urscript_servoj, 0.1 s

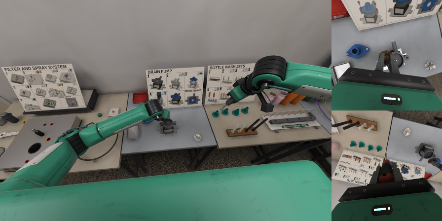R joints 107 76 -106 135 -106 81 -141, 466 -348 1216, 34 -8 -94, -33 92 -20, 33. L joints 46 19 -71 102 -151 80 49, 565 -27 995, 42 -19 -89, -41 -91 1, 15. Torso joints 839. Base. Head -5 53. Camera 129 -10 1622, 60 -6 -80, -9 -100 0
servoj([1.8757, 1.3261, -1.8568, 2.3603, -1.8549, 1.4200, -2.4556]) # right
rq_move(179) # right
servoj([0.8047, 0.3308, -1.2441, 1.7824, -2.6283, 1.4023, 0.8574]) # left
rq_move(221) # left
set_torso([0.839])
set_base([0.000, 0.000, 0.0000])
set_head([-0.0941, 0.9198])

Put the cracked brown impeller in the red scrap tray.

servoj([1.8760, 1.3274, -1.8567, 2.3605, -1.8550, 1.4201, -2.4567]) # right
rq_move(255) # right
servoj([0.8130, 0.3803, -1.2026, 1.7361, -2.6070, 1.3720, 0.8503]) # left
rq_move(255) # left
set_base([0.000, 0.000, -0.0003])
set_head([-0.0967, 0.9180])
